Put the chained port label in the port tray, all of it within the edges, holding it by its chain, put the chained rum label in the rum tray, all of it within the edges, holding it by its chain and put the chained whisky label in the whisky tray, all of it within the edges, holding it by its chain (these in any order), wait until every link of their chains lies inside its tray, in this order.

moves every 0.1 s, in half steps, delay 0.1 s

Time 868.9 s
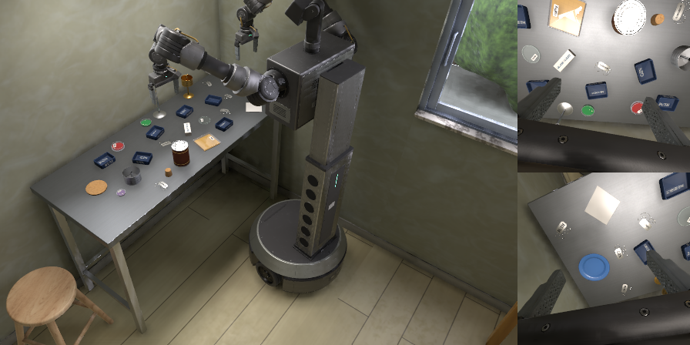C543 R487776760500600500430500429110e544672758 L400776663500600500430500428110e426685609

hold
B500500503
B500500512
B500500524
L499500496 B500500537
R497498495 B500500547
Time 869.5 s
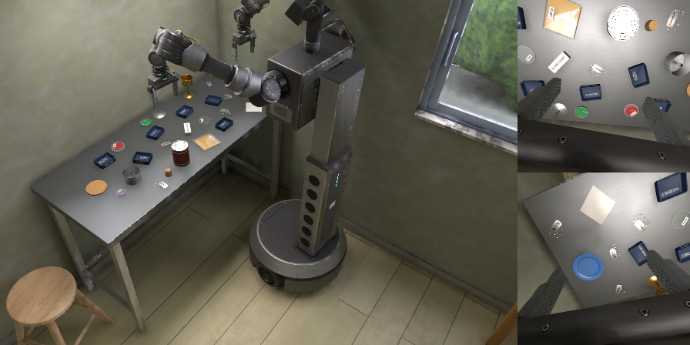C543 R480776755500600500435500424110e537672757 L400776652500600500435500424110e429685600

L499500494 B500500556
L501500496 B500500564
B500500571
B500500575
R500500498 B500500577
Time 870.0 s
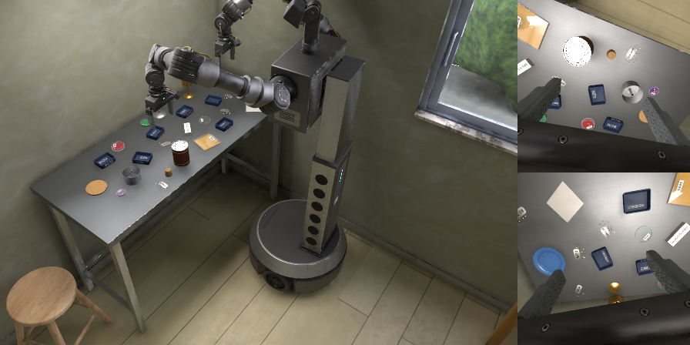C543 R457776731500600500455500410110e512672747 L405776611500600500456500410110e446685568

B500500577
B500500575
B500500573
B500500567
B500500560
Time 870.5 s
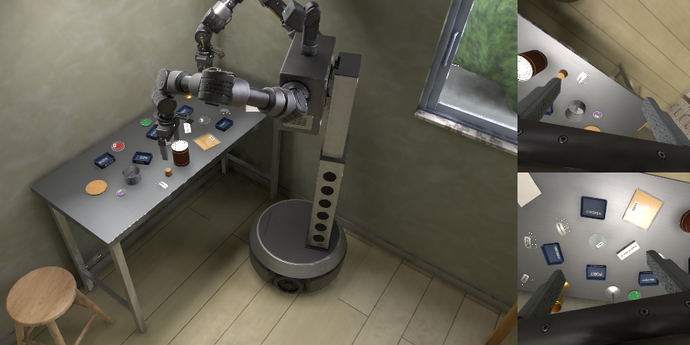C543 R441776702500600500480500402110e492672733 L421776573500600500480500402110e469685544

B500500551
R501500504 B500500541
B500500530
L499498504 B500500518
R501500504 B500500507
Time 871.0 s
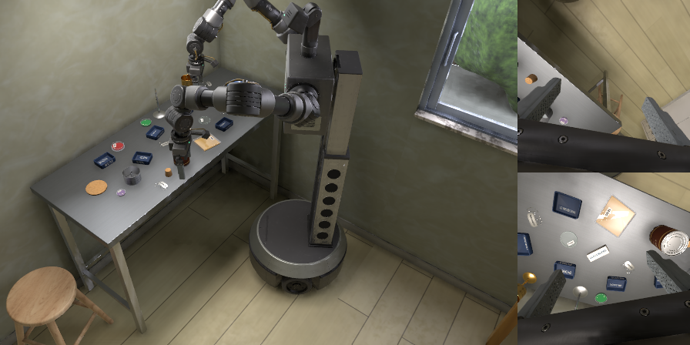C543 R435776681500600500496500400110e479672719 L436776551500600500496500400110e490685529

R501500506 L497500505
hold
hold
hold
hold
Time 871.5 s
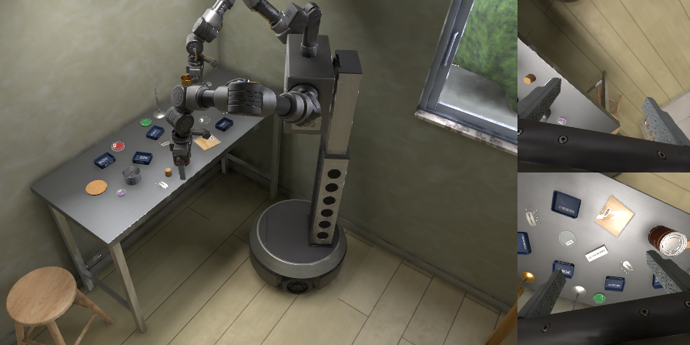C543 R435776681500600500496500400110e478672718 L436776551500600500496500400110e491685528

R500502508500510500460
R500506518500524500460
R501512531500542500460e485518542
R501514539500556500460e477530561
R500516543500564500460e479536567
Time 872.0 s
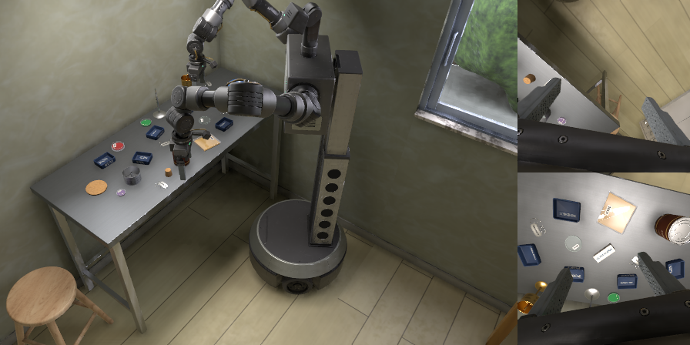C543 R435778686500600500474500403081e477674723 L436776550500600500496500400110e491685528

R500516545500566500461e481540566
R500516545500566500500e484538563
R500514543500564500500e485540561
R502516543500564500500e490536554
R500516545500566500500
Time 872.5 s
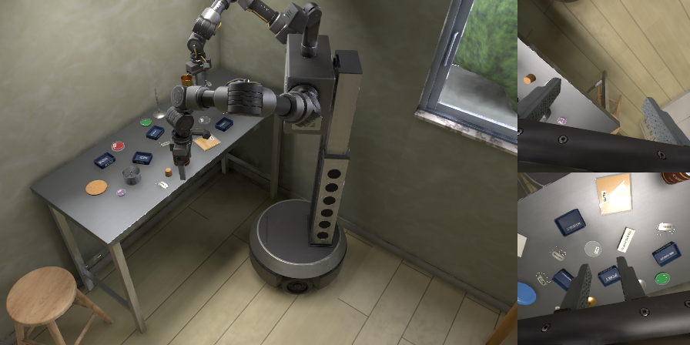C543 R435782698500600500421500439035e472685743 L436776551500600500496500400110e491685528

R500516545500566500500
R502516545500566500500
R502516545502564500500
R500516543502564500500
R500516543500566500500
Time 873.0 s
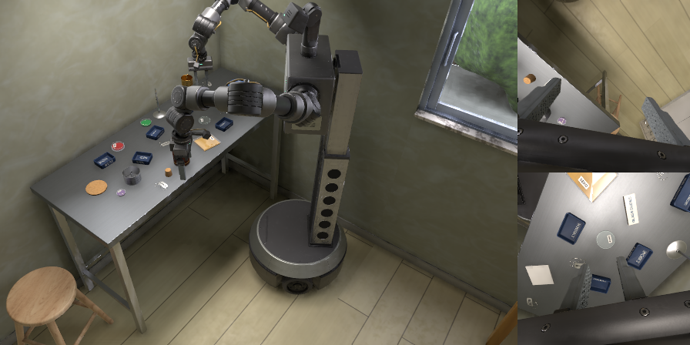C543 R435786709500600500401500488035e472690751 L436776551500600500496500400110e491685528

R500514543500564500500
R501516547500564500500
R500516545500564502500e510514533
R502516543500566500500
R502514543500566500500
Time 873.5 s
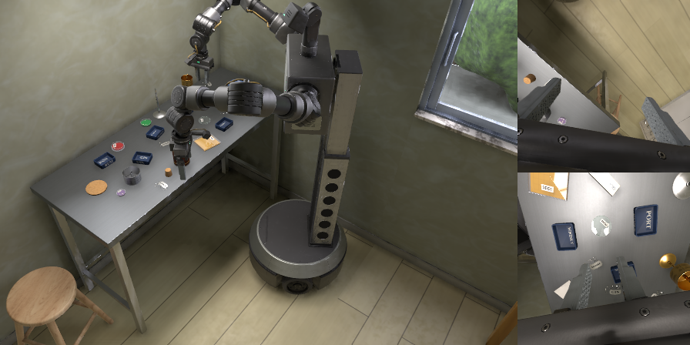C543 R435791722500600500414500552035e474696763 L436776551500600500496500400110e491685528

R500514543500564500500
R500516545500564500500
R500516545500564500500
R500516545500566500500
R500516543500564500500
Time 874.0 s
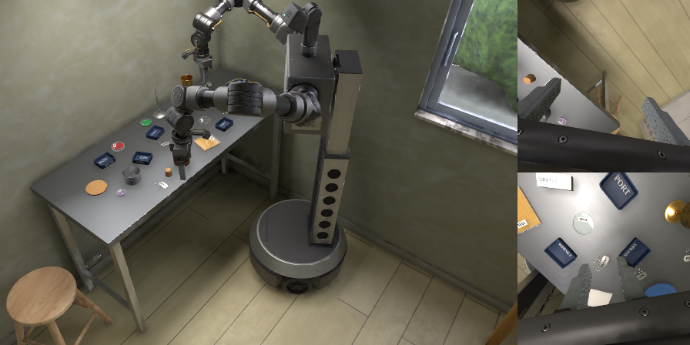C543 R435794732500600500453500588035e477701770 L436776551500600500496500400110e491685528

R500514543502564500500e511514522
R500514545502566500500e514512524
R502516543500564500500e514516525
R502518545500564500500
R500516545500564500500
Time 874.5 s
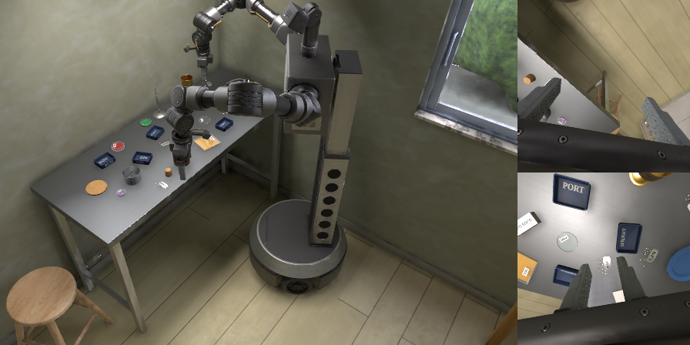C543 R435798744500600500510500599035e480706777 L436776550500600500496500400110e491685528

R500514543500566500500
R500516543500566500500
R500516545502566500500
R500514543500564500500
R502516543500564500500e515514519
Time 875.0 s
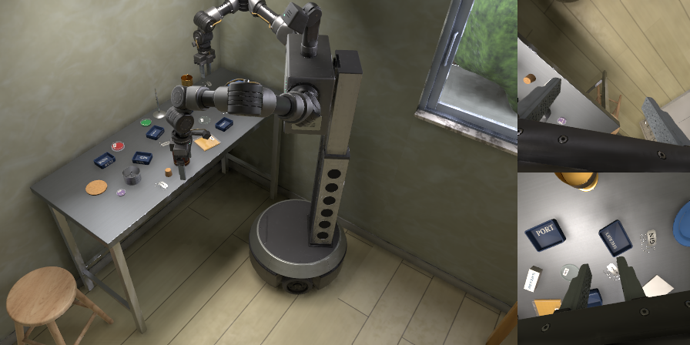C543 R435803755500600500565500576035e484711784 L436776551500600500496500400110e491685528

R502516545500564500500
R500516545502564501500
R499518548502564501500
R497520550500564500500
R496522552500564500500
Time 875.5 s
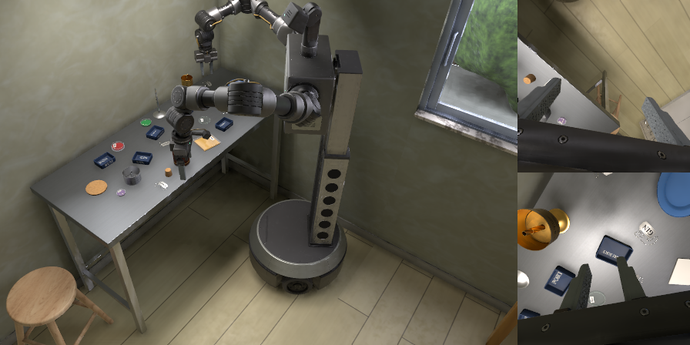C543 R435807767500600500596500527035e487716789 L436776551500600500496500400110e491685528

R493528557500566500500
R490530562500564500500
R487534567500560500500e499520502
R482536566500554500500e493520497
R481536566500546502500
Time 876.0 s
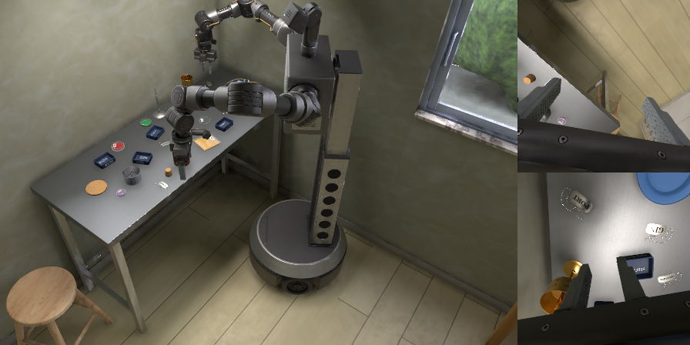C543 R431816785500600500594500466035e488724791 L436776551500600500496500400110e491685528

R480538564500538502500
R480538562502532500500
R480534554502526500500
R484524539500518502500
R491514523500510502500
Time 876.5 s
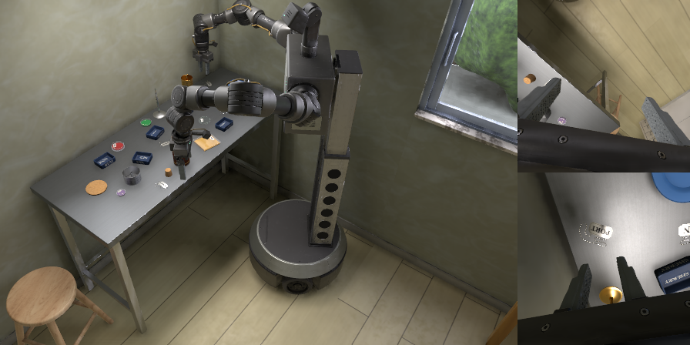C543 R426825800500600500581500441035e483733787 L436776551500600500496500400110e491685528

R496506511
R499500504502502500500
hold
R500500498500500500500
hold
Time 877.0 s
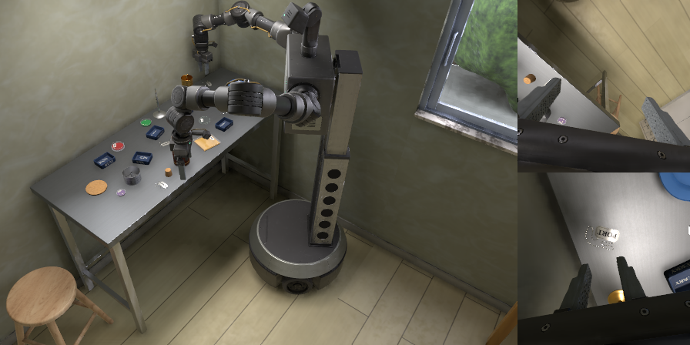C543 R426826801500600500579500439035e482734786 L436776551500600500496500400110e491685528

hold
R501506498500498500495
R501516496500496500500
R500534490500494500500
R497548486500490500500
R497558486500490500500
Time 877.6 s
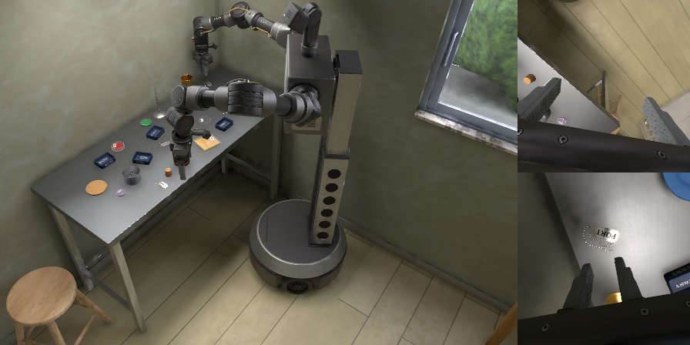C543 R426831800500600500582500442030e481737785 L436776551500600500496500400110e491685528

R500562490500492500500
R501556496
R500542498
R500528500
R500520500
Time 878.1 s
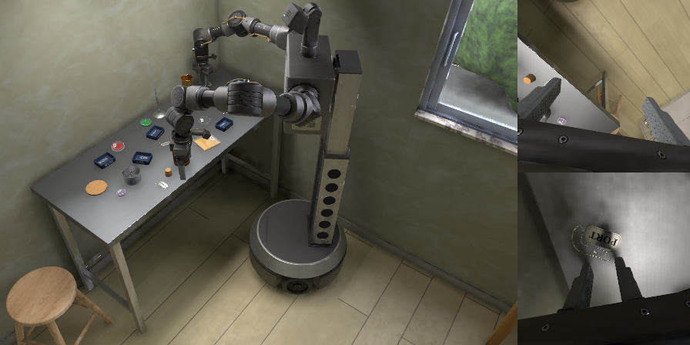C543 R425844798500600500584500446030e478745782 L436776551500600500496500400110e491685528

R500512500
R500510500
R500512500
hold
hold
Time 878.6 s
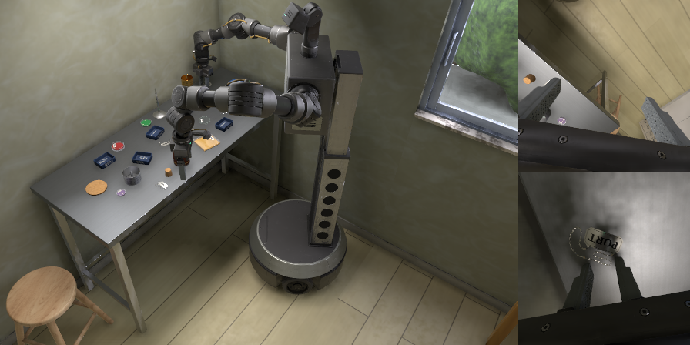C543 R425846798500600500584500446030e478747781 L436776550500600500496500400110e491685528

R500508500500498500470
R500504500
R500502500500500500500
hold
hold
hold
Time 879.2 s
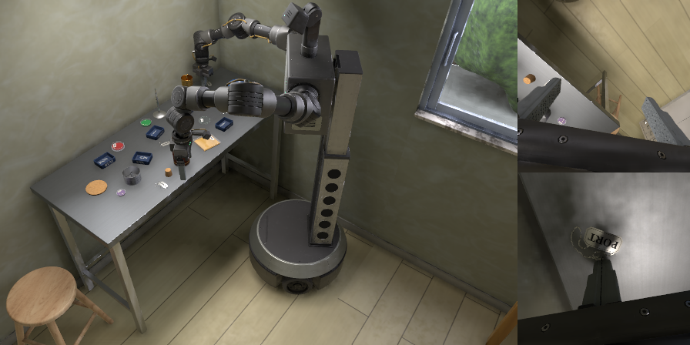C543 R425846798500600500584500447000e478747782 L436776550500600500496500400110e491685528

hold
hold
R500494500
R502484501
R505468505
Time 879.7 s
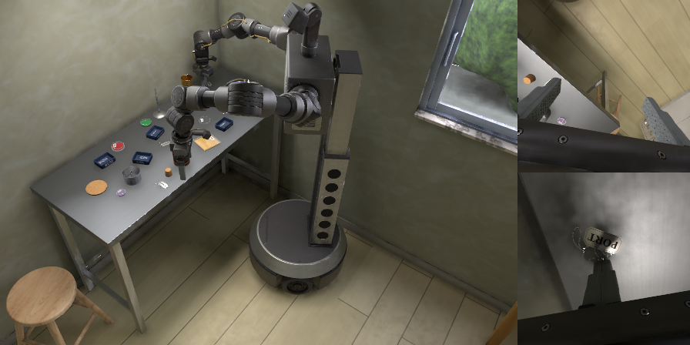C543 R426846798500600500585500447000e478747782 L436776550500600500496500400110e491685528

R511454510
R515446513
R520440514
R517432512
R511426510
